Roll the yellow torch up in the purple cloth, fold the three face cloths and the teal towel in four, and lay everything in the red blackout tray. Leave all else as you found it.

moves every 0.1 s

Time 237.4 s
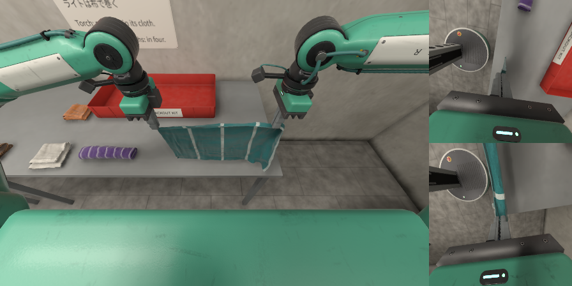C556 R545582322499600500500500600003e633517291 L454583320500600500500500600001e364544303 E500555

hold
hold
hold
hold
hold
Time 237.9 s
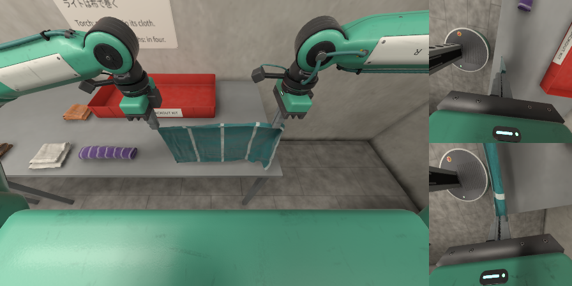C556 R545582322499600500500500600003e633517291 L454583320500600500500500600001e364544303 E500555

R501506500 L498506500
R500514502 L498514502
R499522505 L497522506
R499526509 L497526510
R498527513e492508514 L495526514
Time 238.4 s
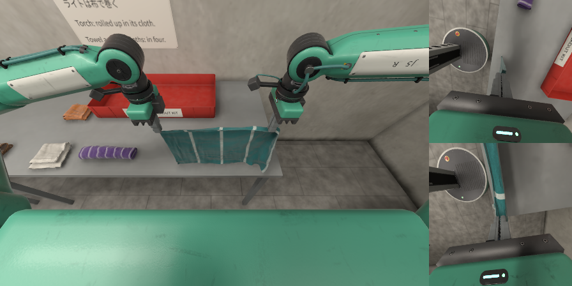C556 R545589324499600500500500600003e632520295 L453590322500600500500500600001e364549303 E500555

R497524517 L495524518
R496521521 L494521521
R497520522 L494520523
R497520523 L494519524
R496520523 L494519523
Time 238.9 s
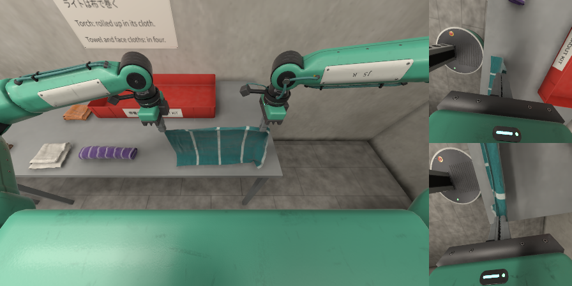C556 R543601334499600500500500600003e627525302 L452602333500600499500501600001e364555303 E500555

R496519523 L493519523e503506503
R496519524e486508515 L493519523
R496519524e485507515 L494518524
R496519523 L494519524
R497519524 L494519524
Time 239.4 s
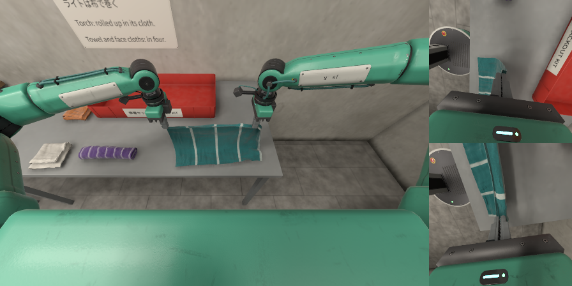C556 R540613348499600500500500600003e620530309 L449613347500600499500501600001e366558305 E500555

R497518525 L494518525
R496517525 L494517525
R496517524 L493517525
R496517524 L493517525
R496517525 L494517525
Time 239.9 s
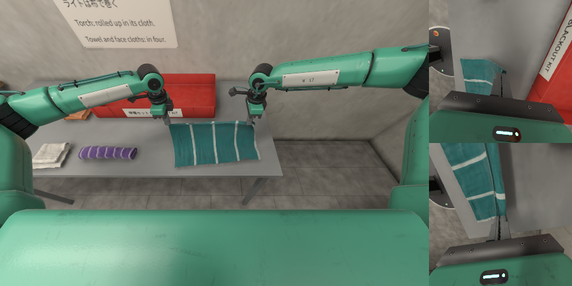C556 R538622362499600500500500600003e614536316 L446623360500600499500501600001e369563308 E500555

R496517525e482512513 L494516525
R497517525e480510513 L493517525
R497515523e483512511 L494515523
R497513520e484513510 L495513520
R499511515 L496510516
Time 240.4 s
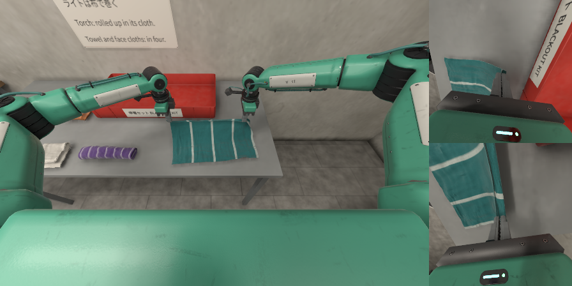C556 R535631374499600500500500600003e606542321 L444631373500600499500501600001e374566311 E500555

R499507511 L496507511
R500503505 L497503506
R501500501
hold
hold
hold
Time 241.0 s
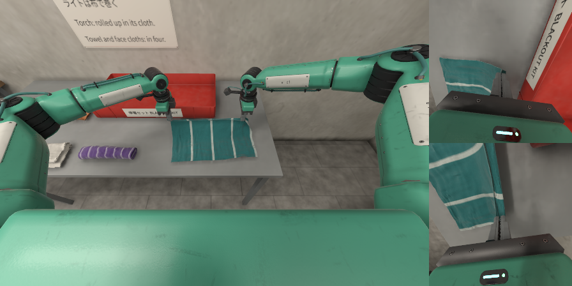C556 R535633377499600500500500600003e603544323 L443633376500600500500500600001e376567312 E500555

hold
hold
R502497495 L499497494501499501500
R503494490501499499500 L500495488
R505492484503498500500 L501493481502499501500e493496495
R506492481503498500500 L502492477502498501500e491496493
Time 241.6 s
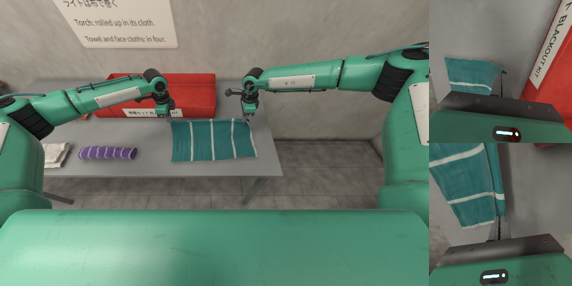C556 R536631373499600503498497600003e606542321 L444632371500600502499498600001e374567310 E500555

R506495478503498499500 L503493475502498500500e490496492
R505498478503498499500 L502496474502498500500
R504501478503499499500 L501499474503498501500
R504502478503499500500 L501501474503498501500
R504504478503499500500 L502502474503499501500
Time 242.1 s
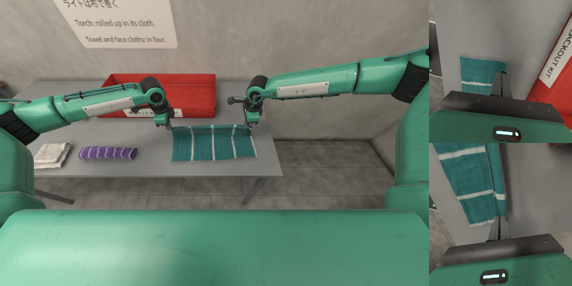C556 R537631363499600508495492600003e613540317 L446631358500600507495493600001e368566305 E500555

R504506478504500500500 L501504475503499501500
R503509479504500499500 L501506476503499501500
R503511480503499499500 L500509476503499501500
R503512481503499499500 L500511477503499501500
R503513482503500500500e504503498 L501513478504500501500
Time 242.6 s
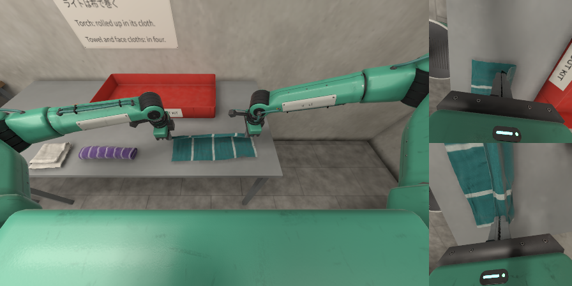C556 R538637353498599514493486599003e617541315 L447636347500599513494487599001e364569301 E500555

R503513482503500500500 L501514479504500501500
R503513482504500499500 L500516479503499501500e497506495
R503514483504500499500 L500516480503499501500
R502515484504500500500 L500516481504499501500
R503516484503500500500 L500517481504499501500
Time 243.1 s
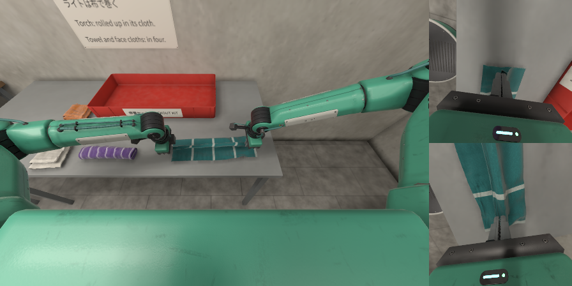C556 R538644345498598520493480598003e618544314 L447644337499598520493480598001e361573298 E500555

R503516484503500499500 L500517482504500501500
R502514486504500499500 L500517484504500501500
R502512487504500500500 L500515486503500501500
R502510490 L500512488503500501500
R502507492502500500500 L499508491
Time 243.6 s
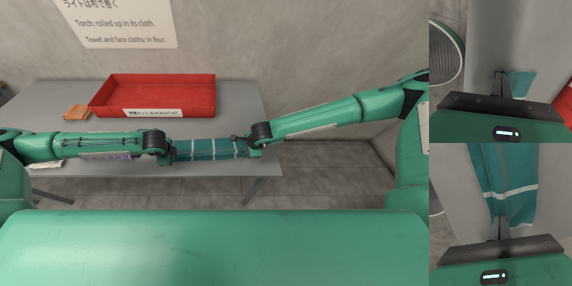C556 R539651340497597525493475597003e619550314 L448652330499597526493474596001e361578295 E500555

R501504495 L499504495
hold
R501500499500501499500
hold
hold
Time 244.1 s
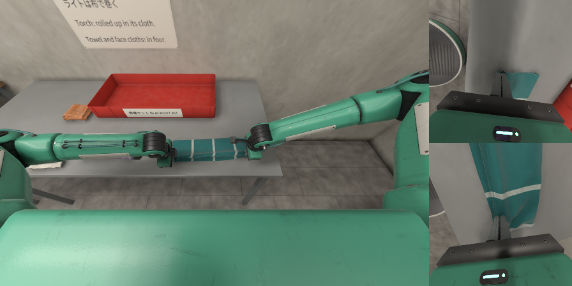C556 R539652339497597526493474596003e619551314 L448653329499597526493474596001e361579295 E500555

R502498498500500499540 L499499498500499501540
R502498497500500499540e504504498 L499498497500499501540
R500497497500500500537e505507497 L500497497500500500528
R500496498e504507497 L500496497
Re503504498
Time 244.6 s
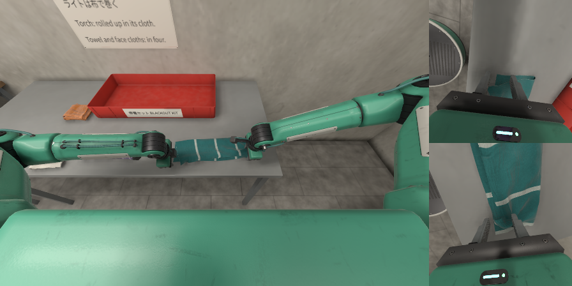C556 R539651338498597525493475596050e621553313 L448652329498597526493474596044e360578294 E500555

hold
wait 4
R499499499
hold
hold
hold
